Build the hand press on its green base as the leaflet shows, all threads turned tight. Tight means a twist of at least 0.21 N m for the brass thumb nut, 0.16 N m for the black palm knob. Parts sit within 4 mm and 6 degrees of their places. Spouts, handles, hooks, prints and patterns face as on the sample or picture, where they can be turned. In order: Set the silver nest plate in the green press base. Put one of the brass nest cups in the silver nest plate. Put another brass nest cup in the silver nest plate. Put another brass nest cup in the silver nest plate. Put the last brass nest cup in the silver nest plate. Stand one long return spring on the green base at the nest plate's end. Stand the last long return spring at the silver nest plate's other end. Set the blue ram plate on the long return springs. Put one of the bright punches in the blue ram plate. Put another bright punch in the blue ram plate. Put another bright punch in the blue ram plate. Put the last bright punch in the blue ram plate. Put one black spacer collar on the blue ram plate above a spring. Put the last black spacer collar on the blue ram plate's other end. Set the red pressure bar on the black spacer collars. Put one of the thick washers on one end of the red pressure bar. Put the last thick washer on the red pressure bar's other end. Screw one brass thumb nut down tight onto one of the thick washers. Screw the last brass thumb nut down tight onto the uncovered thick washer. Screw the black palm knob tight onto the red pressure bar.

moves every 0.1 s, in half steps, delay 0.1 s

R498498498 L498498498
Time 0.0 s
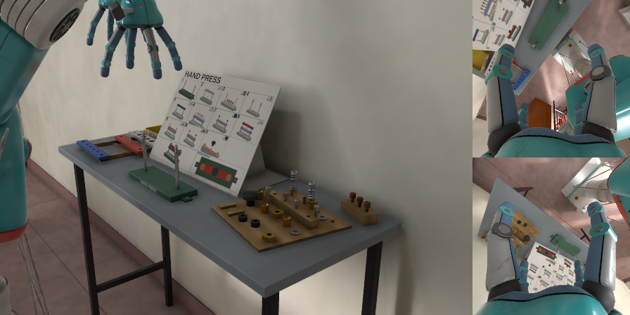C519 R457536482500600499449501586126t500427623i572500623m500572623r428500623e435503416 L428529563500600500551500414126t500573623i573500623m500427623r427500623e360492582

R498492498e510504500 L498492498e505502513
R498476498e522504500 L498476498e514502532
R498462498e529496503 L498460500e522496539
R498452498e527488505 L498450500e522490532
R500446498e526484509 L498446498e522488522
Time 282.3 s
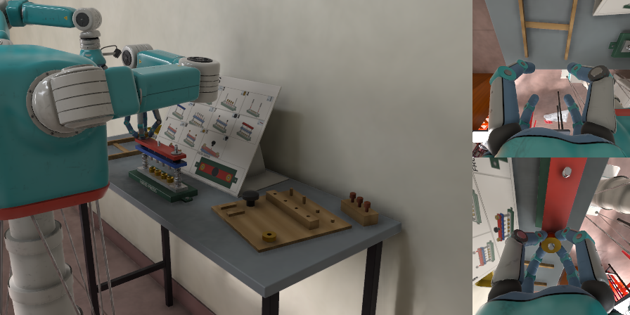C519 R435596580500600498400500505022t500483622i517500622m500518622r481500622e479548524 L390573631500600500599500487067t500540623i540500623m500460623r459500623e317516635

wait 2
Rt500515492i478500487m500477487r522500488
Rt500505498i492500497m500491497r508500497
Rt500499500i501500500m500501500r499500500
Rt500498500i502500500m500502500r498500500
Rt500497500i502500500m500503500r497500500
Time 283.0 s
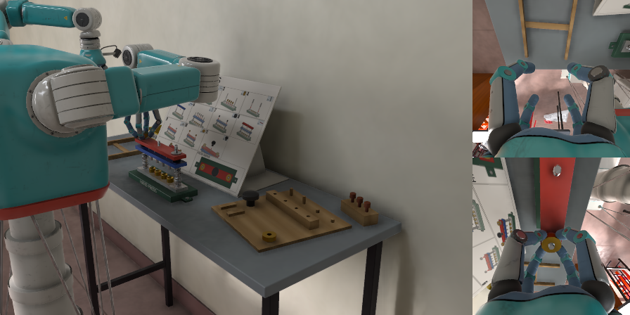C519 R435596581500600498400500507027t500481622i520500623m500521623r479500622e479548524 L390573631500600500599500487067t500540623i540500623m500460623r459500623e317516635

Rt500496500i503500500m500503500r497500500
Rt500497500
Rr499500500
Rt500498500i503500500m500502500r499500500
Rr498500501
R498496498t500498501
R498486498i502500500
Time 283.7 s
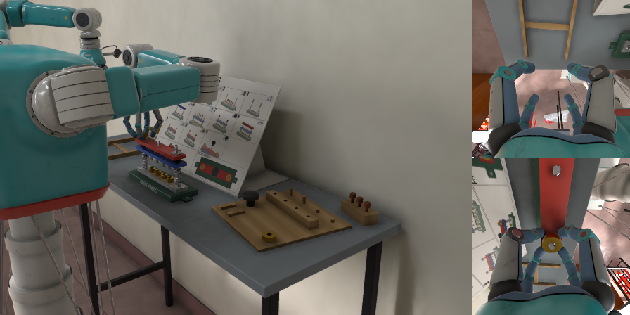C519 R435596581500600498400500508036t500476623i524500623m500525623r476500623e479547524 L390573631500600500599500487067t500540623i540500623m500460623r459500623e317516635

R499472496r499500500
R504456491502498500500r499500500
R515444481500492500500t500498500i502500500m500502500r498500500
R535450457500480500500r498500500e542464466
R553468433500470500500e565474443
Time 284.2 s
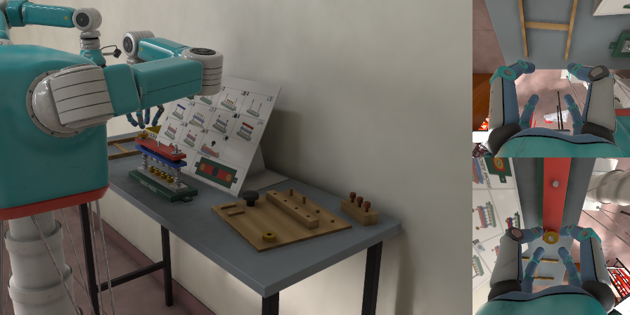C519 R441584574500600499400500497040t500473623i527500623m500526623r474500623e484541520 L390573631500600500599500487067t500540623i540500623m500460623r459500623e317516635

R566490418500466500500e574492427
R568504416500466500500e572510419
R566508418500464500500
R566510418498464500500
R568510418498464500500
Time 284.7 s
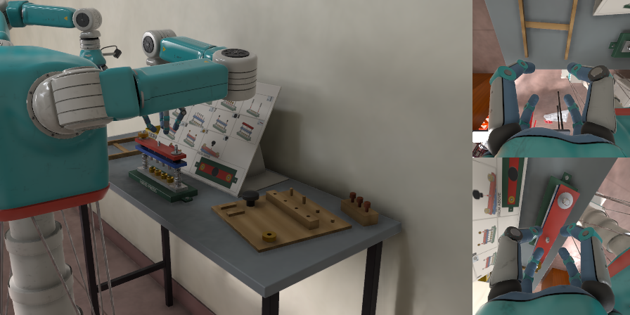C519 R458586553500600500405500467041t500473623i527500623m500527623r473500623e503542498 L390573631500600500599500487067t500540623i540500623m500460623r459500623e317516635

R568512416500464500500
R566510416500464500500
R566510418500464500500
R566510418500464500500
R568510418500464500500
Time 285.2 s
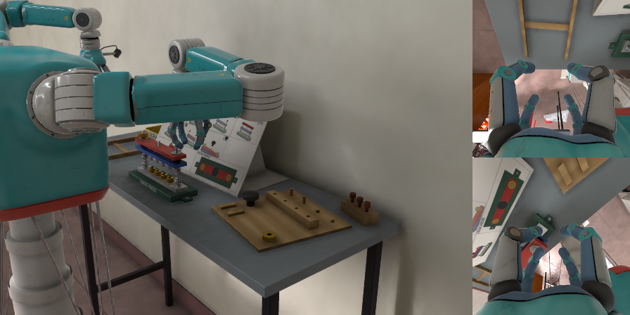C519 R478590528500600500424500435041t500473623i527500623m500527623r473500623e512545467 L390573631500600500599500487067t500540623i540500623m500460623r459500623e317516635

R568510418500464498500
R566510418500464498500
R566508418500464500500
R566508418498464500500
R566510418498462500500
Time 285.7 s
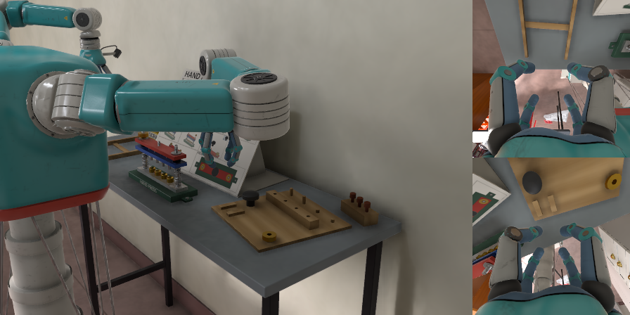C519 R495593507500600500448500415041t500473623i527500623m500527623r473500623e508543436 L390573631500600500599500487067t500540623i540500623m500460623r459500623e317516635

R566510418500462500500
R568512418502464500500
R566516420502464498500
R558534430500468498500
R547552444500474500500
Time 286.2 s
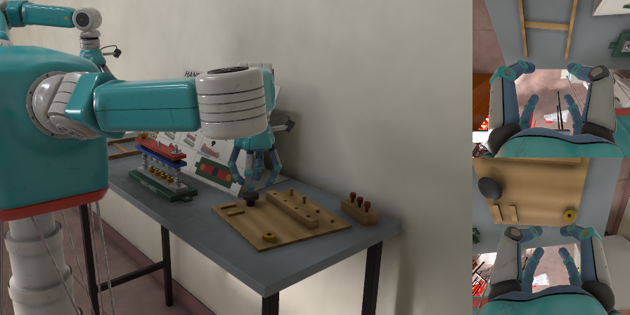C519 R514600483500600500481500402041t500473623i527500623m500527623r473500623e497537415 L390573631500600500599500487067t500540623i540500623m500460623r459500623e317516635

R530564464500484500500
R517566481500492498500
R505550493
R500530498500498500500
R498514500
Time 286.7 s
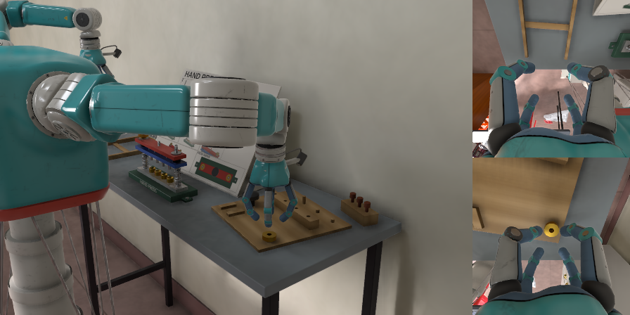C519 R517614479500600500487500401041t500473623i527500623m500527623r473500623e496541413 L390573631500600500599500487067t500540623i540500623m500460623r459500623e317516635

hold
hold
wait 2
R500508498
R500522498
R500528498
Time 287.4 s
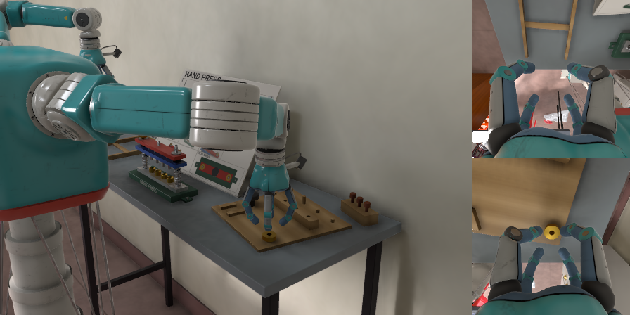C519 R517617479500600500487500401041t500473623i527500623m500527623r473500623e496542413 L390573631500600500599500487067t500540623i540500623m500460623r459500623e317516635

R502528500
R500524500
R500520498
R500510498
hold
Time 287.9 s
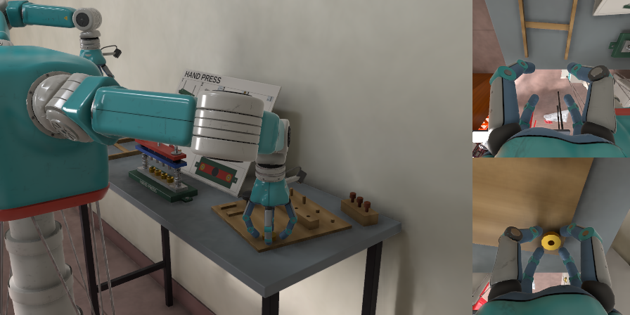C519 R517623479500600500487500401041t500473623i527500623m500527623r473500623e497546414 L390573631500600500599500487067t500540623i540500623m500460623r459500623e317516635

hold
Rt500504500i496500500m500496500r504500500
Rt500511500i489500500m500489500r511500500
Rt500506498i492500497m500492497r508500497
Rt500502500i498500500m500497500r503500500
Rt500501500i499500500m500499500r501500500
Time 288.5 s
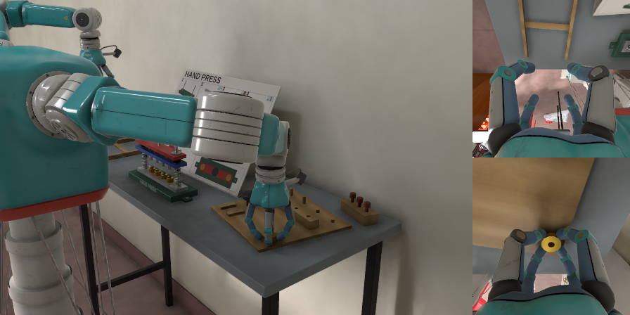C519 R517623479500600500487500401027t500479623i520500622m500520622r480500622e497546414 L390573631500600500599500487067t500540623i540500623m500460623r459500623e317516635

Rt500509497i488500496m500488496r512500496
Rt500517492i477500489m500477488r523500488
Rt500520489i473500484m500472483r528500483
hold
hold
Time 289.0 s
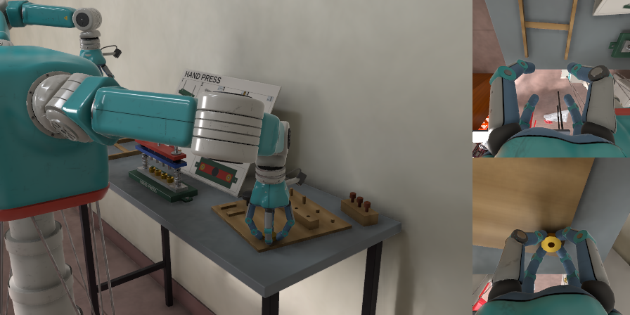C519 R517623479500600500487500401023t500482622i518500622m500518622r482500622e497546414 L390573631500600500599500487067t500540623i540500623m500460623r459500623e317516635

R498486500r526500484
R498474500500498500500
R493462507500490500500
R485454515500476500500
R473454530500454500500
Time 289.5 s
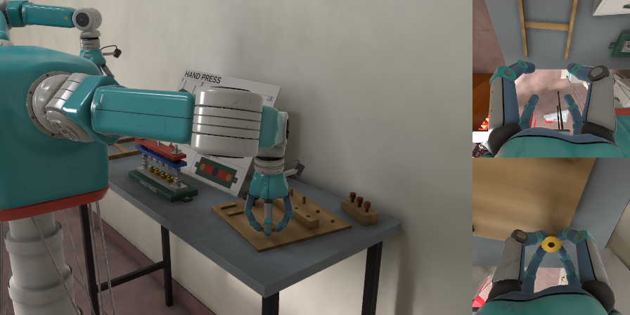C519 R515615482500600500501500400023t500482622i518500622m500518622r482500622e497543414 L390573631500600500599500487067t500540623i540500623m500460623r459500623e317516635

R461456544500436500500
R456462549500426500500
R455466551500422500500e523510538
R455468551500422500500e525510546
R455470551500420500500e525510548
